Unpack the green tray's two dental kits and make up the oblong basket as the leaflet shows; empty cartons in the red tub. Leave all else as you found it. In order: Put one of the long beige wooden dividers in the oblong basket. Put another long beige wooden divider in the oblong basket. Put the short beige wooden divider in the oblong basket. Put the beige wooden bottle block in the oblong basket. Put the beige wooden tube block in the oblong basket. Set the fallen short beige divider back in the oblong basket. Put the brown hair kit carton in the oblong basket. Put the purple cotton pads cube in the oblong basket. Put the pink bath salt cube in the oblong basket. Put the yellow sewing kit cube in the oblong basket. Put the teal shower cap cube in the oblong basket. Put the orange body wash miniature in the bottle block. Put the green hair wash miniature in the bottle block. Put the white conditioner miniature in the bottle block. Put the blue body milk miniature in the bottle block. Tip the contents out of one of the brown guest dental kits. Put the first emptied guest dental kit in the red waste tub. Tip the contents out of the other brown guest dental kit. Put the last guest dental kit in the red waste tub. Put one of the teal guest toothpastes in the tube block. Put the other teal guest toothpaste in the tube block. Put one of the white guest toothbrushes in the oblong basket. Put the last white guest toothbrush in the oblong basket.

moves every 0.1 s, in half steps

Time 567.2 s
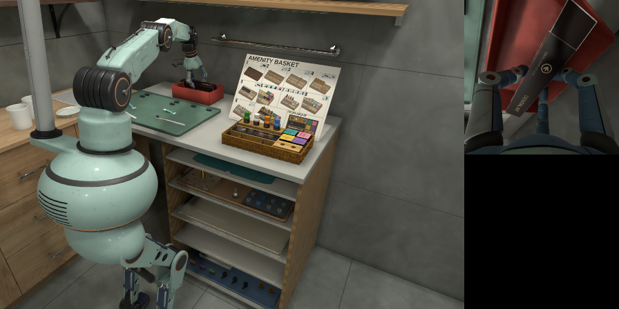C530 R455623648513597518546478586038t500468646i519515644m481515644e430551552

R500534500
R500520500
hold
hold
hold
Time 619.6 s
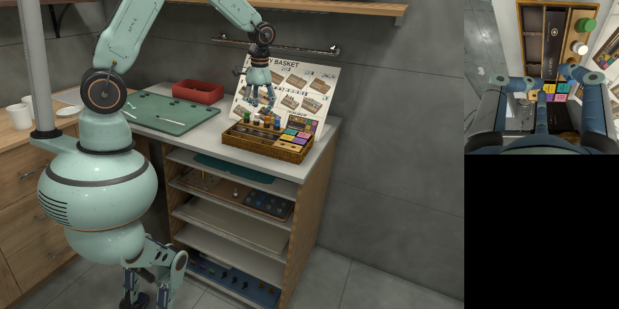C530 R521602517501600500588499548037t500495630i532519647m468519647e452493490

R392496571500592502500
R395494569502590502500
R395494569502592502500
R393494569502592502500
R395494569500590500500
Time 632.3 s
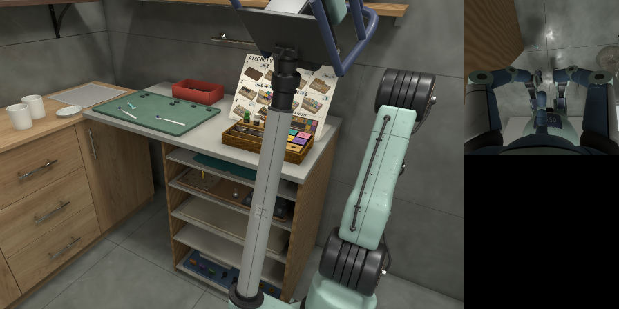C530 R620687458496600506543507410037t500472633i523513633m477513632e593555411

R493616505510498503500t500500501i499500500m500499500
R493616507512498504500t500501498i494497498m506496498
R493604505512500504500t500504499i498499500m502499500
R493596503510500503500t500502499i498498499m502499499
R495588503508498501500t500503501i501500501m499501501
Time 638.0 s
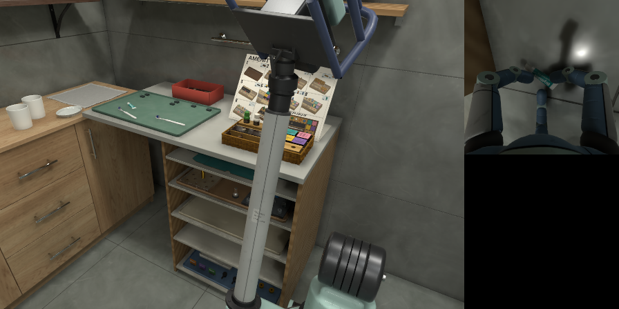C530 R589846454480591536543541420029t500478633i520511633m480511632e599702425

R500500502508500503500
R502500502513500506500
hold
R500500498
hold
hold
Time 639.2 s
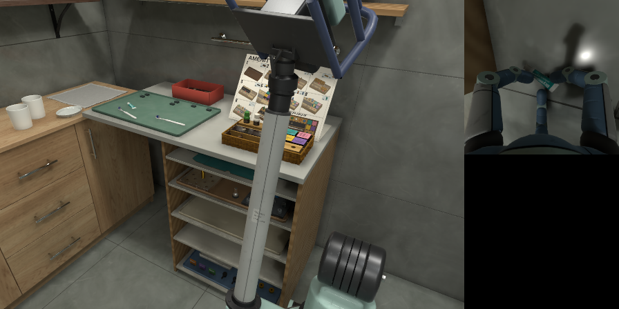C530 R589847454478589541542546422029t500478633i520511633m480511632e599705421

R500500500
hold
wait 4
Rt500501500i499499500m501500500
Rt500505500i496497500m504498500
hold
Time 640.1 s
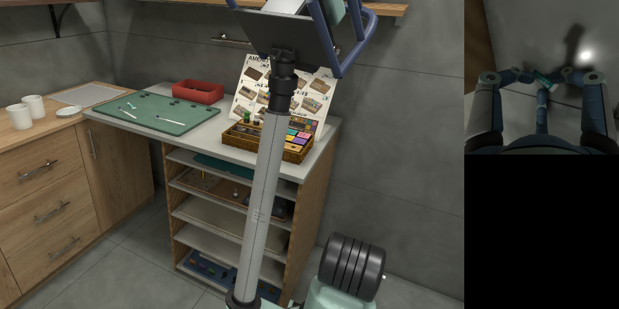C530 R589847454478589541542546422024t500480633i518510633m482511632e599705422

Rt500504500i495498500m504497500
Rt500503500i495498500m504497500
Rt500503500i495498500m504497500
Rt500504500i500500499m500501500
Rt500504500
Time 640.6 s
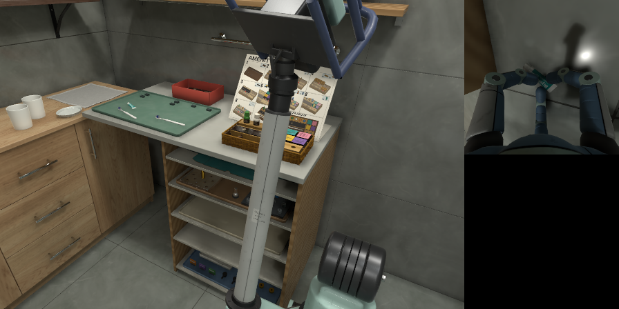C530 R589847454478589541542546422017t500486633i515508633m484508633e599705422

Rt500504500
Rt500504500
Rt500504500
Rt500504500
Rt500504500
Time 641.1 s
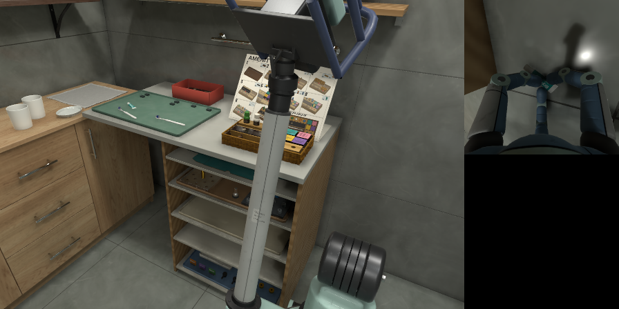C530 R589847454478589541542546422013t500492633i516508632m484510633e599705422

Rt500501500i499500500m501499499
Rt500501498i496498498m504498497
Rt500501498i495498497m505497497
hold
hold
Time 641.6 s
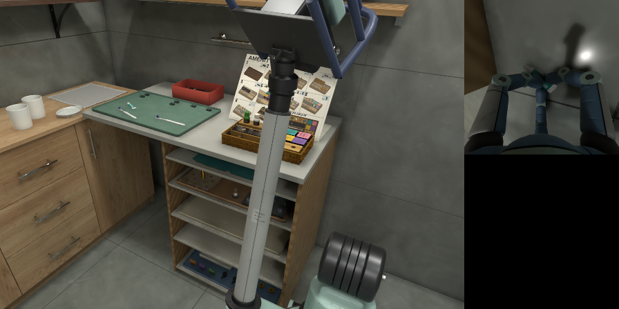C530 R589847454478589541542546422011t500494631i515507632m484508632e599705421

hold
hold
hold
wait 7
R500492500
R500482500
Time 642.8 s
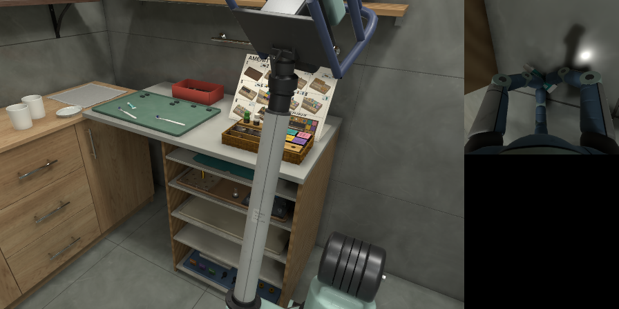C530 R589846454478589541542547422011t500494630i515507632m484507632e600704422

R500474500
R500470500
R500462500
R500456500
R500458500
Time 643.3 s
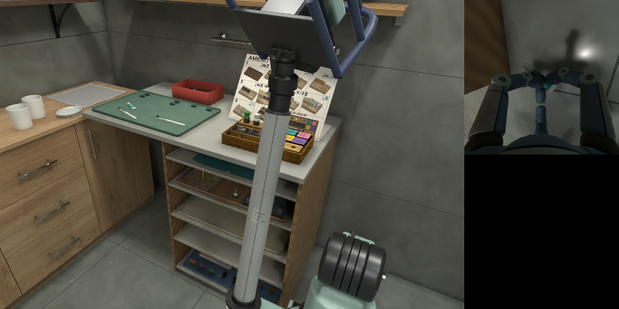C530 R589836454478589541542547422011t500494630i515507632m484507632e604695430

R500464500
R500480502
R500494502
hold
hold
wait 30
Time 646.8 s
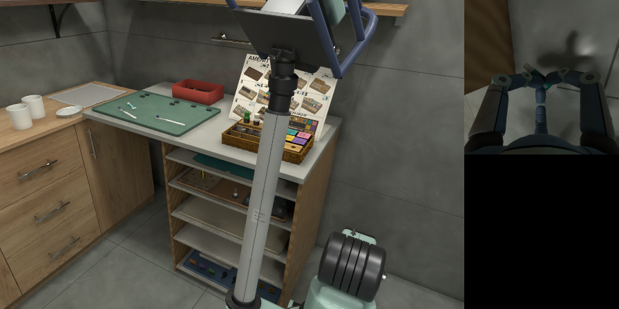C530 R589832454478589541542546422011t500494630i515507632m484507632e606690433

R502496500
R510478503
R519456507
R530432513
R536416515
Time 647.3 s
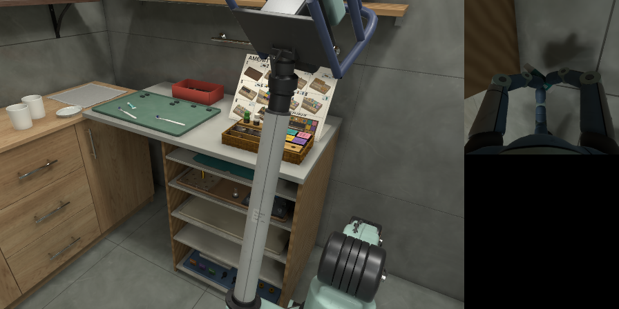C530 R594821456478589541542546422011t500494630i515507632m484507632e610681437

R540408516
R542406516
R542406516
R540404516
R536402513498500500500
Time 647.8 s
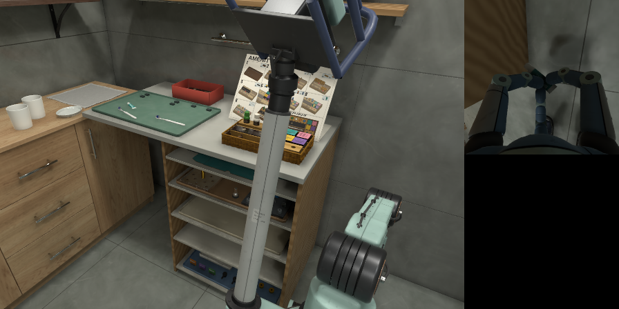C530 R605795460479589541542546422011t500494630i515507632m484507632e621655441

R532402513496500499500
R531400511496500499500
R527398508494500499500
R521400507492500499500
R519398507492500497500
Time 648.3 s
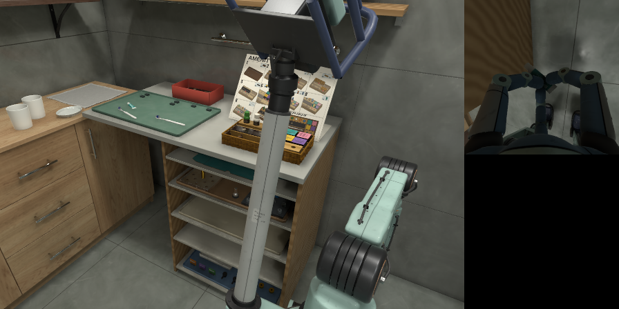C530 R613767462481591537543541420011t500494630i515507632m484507632e623626441

R516396502490502497500
R510398499488502496500
R506396499489500494500
R504396499489500494500
R504398499488502496500
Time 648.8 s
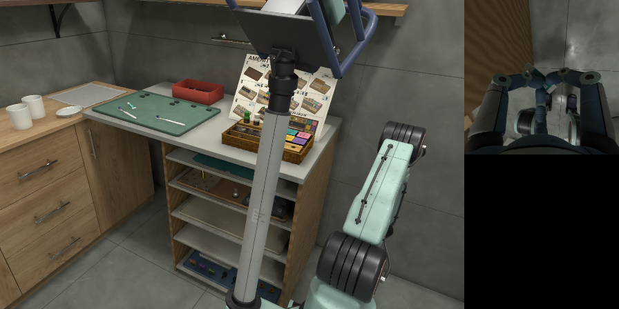C530 R615738462486595528543531416011t500494630i515507632m484507632e616595436

R503398496486502496500
R503402496486502496500
R502406498489502494500
R502412498489502494500
R502408498488500496500
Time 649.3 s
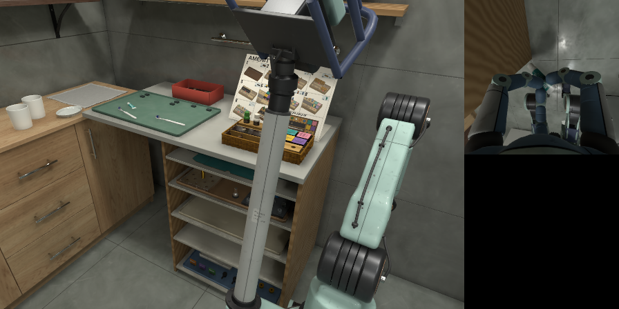C530 R616711461491598519543521412011t500494630i515507632m484507632e604571424

R503402496486500496500
R505400497487502494500
R507398497487502494500
R507396497485502494500
R505398497485502494500
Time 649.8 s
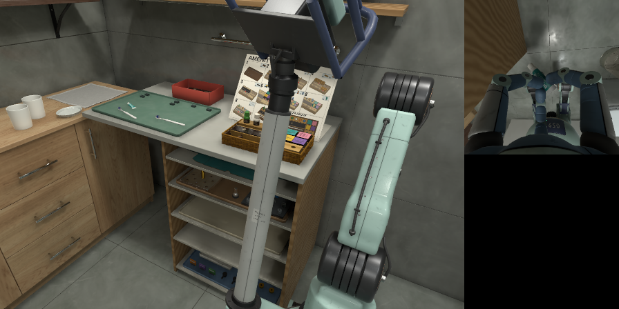C530 R618683459497600507542508410011t500494630i515507632m484507632e591555408

R502404498486502496500
R504416499488502496500
R504438499492502497500
R502462500494500499500
R500486500
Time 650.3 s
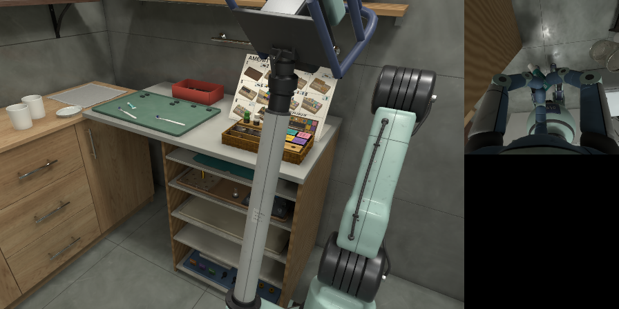C530 R618666458500600500541500409011t500494630i515507632m484507632e585550399

hold
R500500500500500500500
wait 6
R500496500
R500488500e498490498
R500478500e498482498
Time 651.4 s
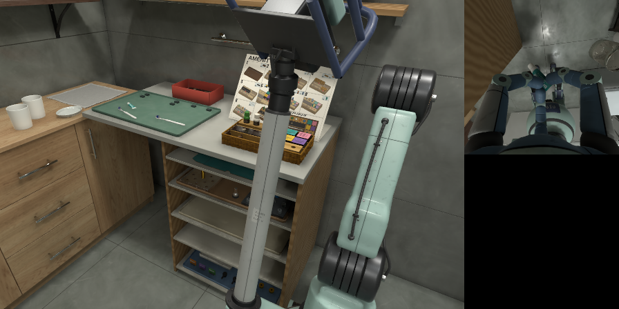C530 R618665458500600500541500409011t500494630i515507632m484507632e585549398

R498470500e498472498
R498460500e497466495
R500450500e495460491
R500448498e495460491
R500448500e495458491
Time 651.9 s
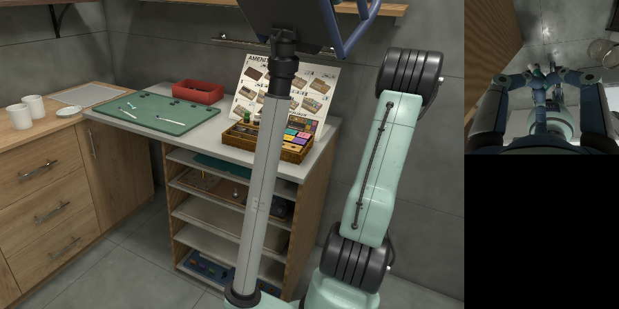C530 R618653458500600500541500409011t500494630i515507632m484507632e584539397

R500456500e499460496
R500462500e500460500
R500462500e500460500
R500462500e500460500
R500460500e500460500
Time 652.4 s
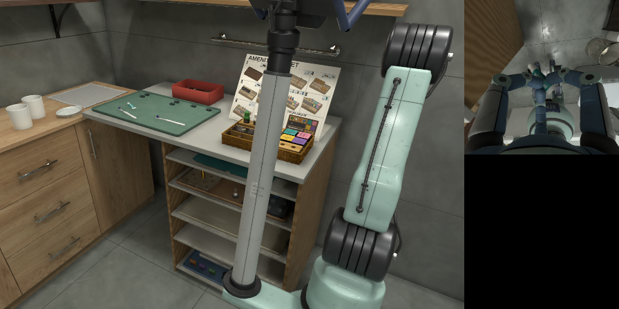C530 R618642458500600500541500409011t500494630i515507632m484507632e584528396

R502460502e500458500
R502460502e500460500
R500462502e500460500
R500462500e500460500
R500462500e500460500
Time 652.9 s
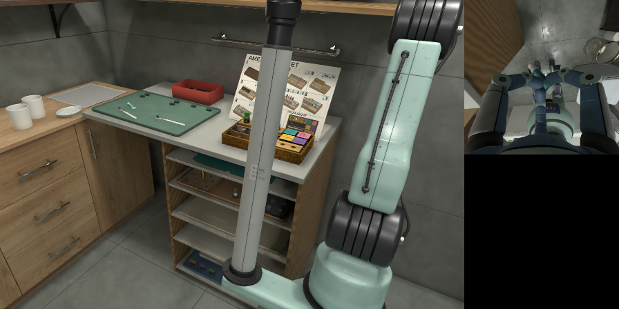C530 R618630458500600500541500409011t500494630i515507632m484507632e584517396

R502462500e500460500
R500462500e500460500
R500460500e500460500
R500458502e500460500
R502460502e500460500
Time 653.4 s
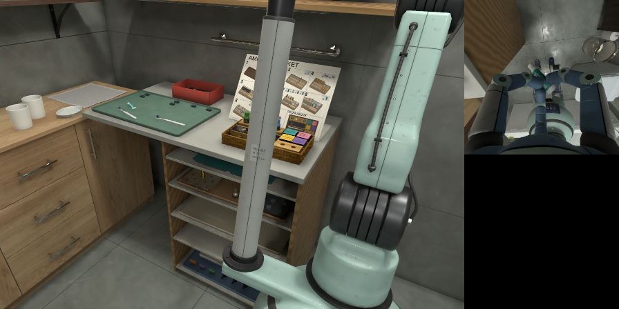C530 R618619458500600500541500409011t500494630i515507632m484507632e584507396

R500460500e500460500
R500460500e500458500
R500458500e500456500
R500456500e500456500
R500458500e500456500
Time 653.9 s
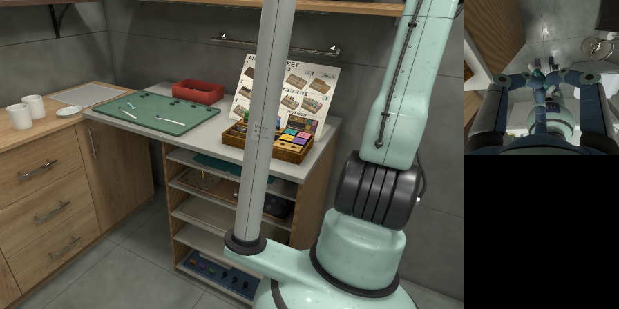C530 R618609458500600500541500409011t500494630i515507632m484507632e584495396

R500464500e501458504
R500476500e505460509
R500484500e503472507
R500496500
hold
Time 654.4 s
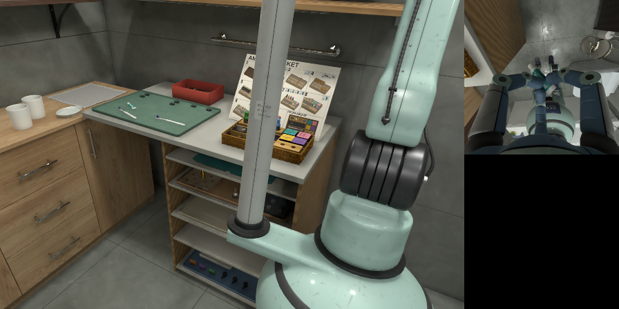C530 R618603458500600500541500409011t500494630i515507632m484507632e585487398

hold
hold
hold
hold
hold
hold
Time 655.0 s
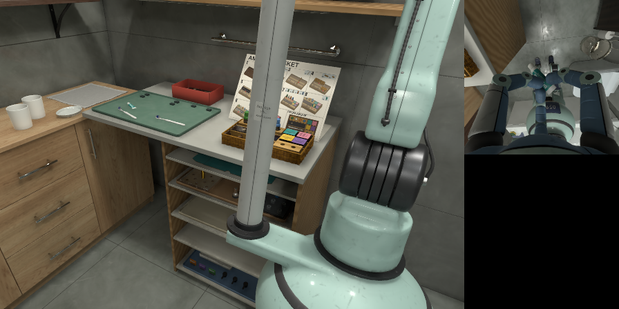C530 R618602458500600500541500409011t500494630i515507632m484507632e585487398

hold
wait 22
B500501500
B500503500
B500505500
B501507500
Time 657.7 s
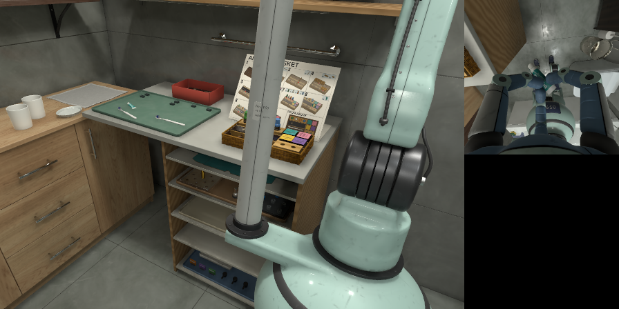C530 R617602459500600500541500409011t500494630i515507632m484507632e584487398

B501509500
B501511500
B501513500
B501514500
B502516500
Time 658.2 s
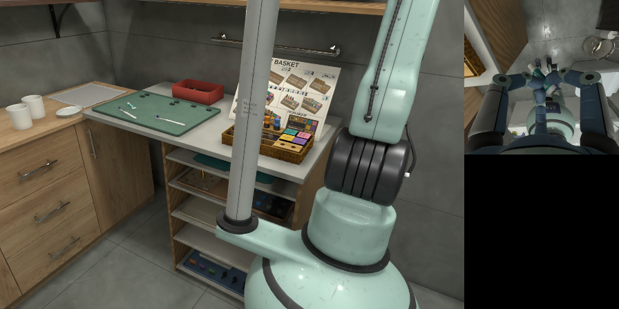C530 R612602462500600500541500409011t500494630i515507632m484507632e579487402

B502518500
B502521500
B502522500
B502523500
B502525499
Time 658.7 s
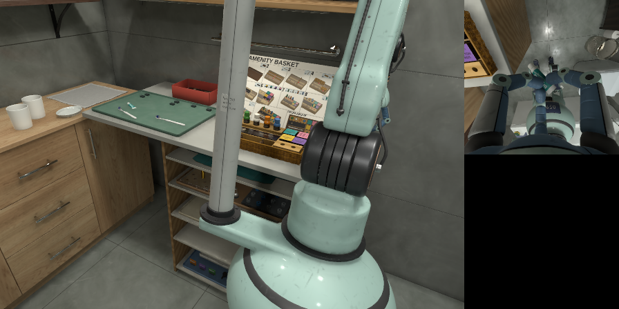C530 R604602468500600500541500409011t500494630i515507632m484507632e569487408

B502526499
B502528500
B503530500
B503530500
B503532500
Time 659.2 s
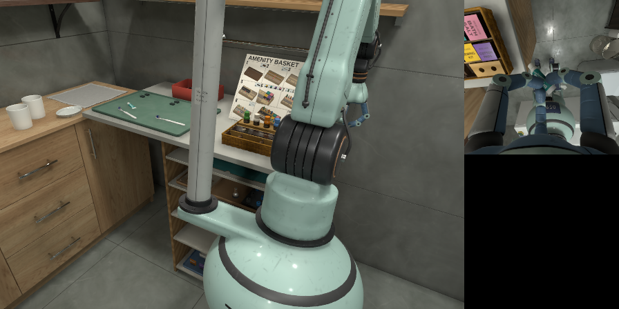C530 R590602477500600500541500409011t500494630i515507632m484507632e556487416

B503533500
B503534500
B503535500
B503537499
B503538499
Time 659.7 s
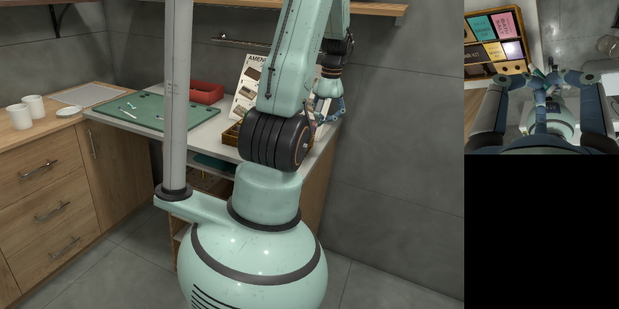C530 R574602487500600500541500409011t500494630i515507632m484507632e540487427

B503537500
B503538500
B503539500
B504540500
B504540500
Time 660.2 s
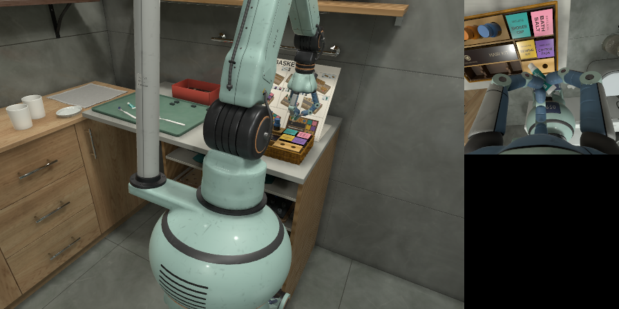C530 R558602497500600500541500409011t500494630i515507632m484507632e522487438

B504540500
B503540500
B503540499
B504541499
B504540500
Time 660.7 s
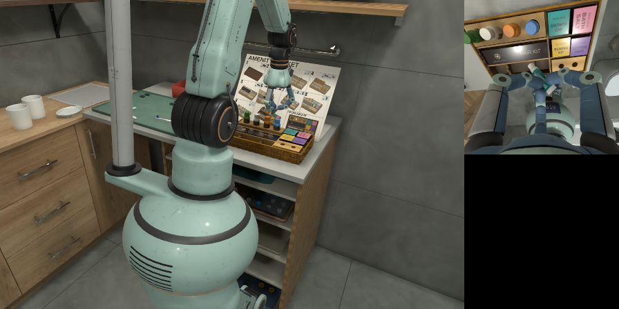C530 R537602511500600500541500409011t500494630i515507632m484507632e504487450

B503539500
B503540500
B504539500
B504539500
B503539499
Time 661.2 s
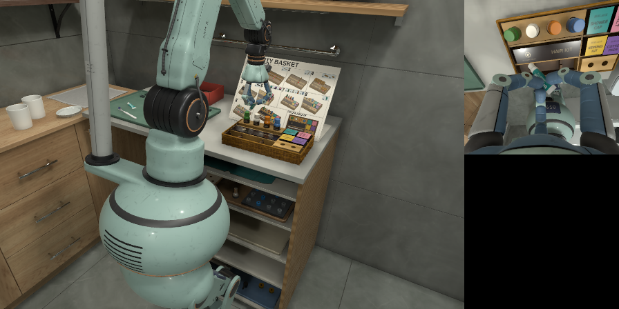C530 R519602523500600500541500409011t500494630i515507632m484507632e485487462

B503538499
B503537500
B503536500
B503535500
B503534500
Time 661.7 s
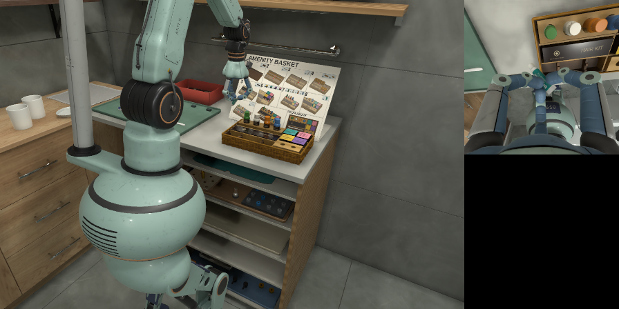C530 R504602533500600500541500409011t500494630i515507632m484507632e468487473

B503534500
B503532500
B503531500
B503529500
B502528499
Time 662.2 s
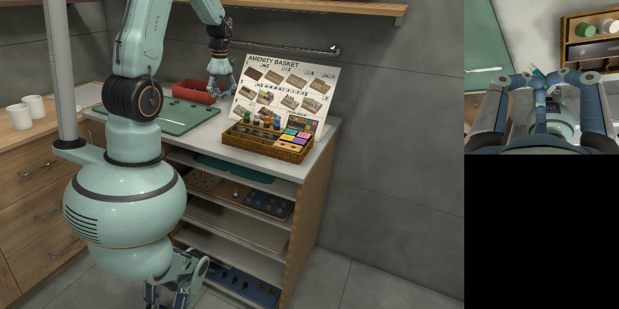C530 R487602543500600500541500409011t500494630i515507632m484507632e454487483

B502527499
B502525500
B502523500
B502522500
B502520500
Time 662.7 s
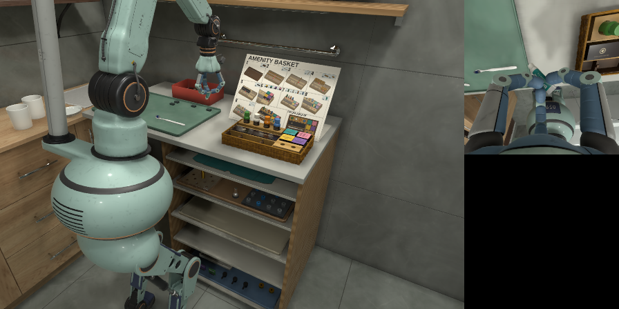C530 R477602550500600500541500409011t500494630i515507632m484507632e442487490

B502518500
B502517500
B501515500
B501513500
B501511500
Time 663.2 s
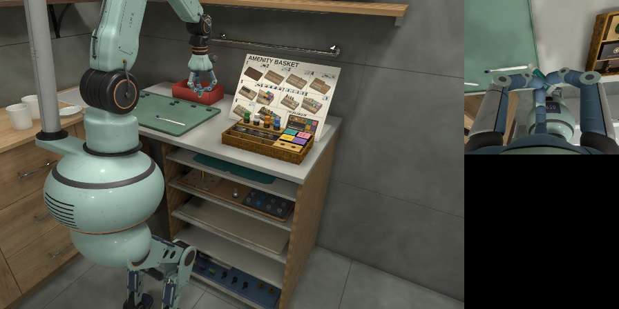C530 R469602555500600500541500409011t500494630i515507632m484507632e435487495

B501509500
B501507500
B500505500
B500504500
hold
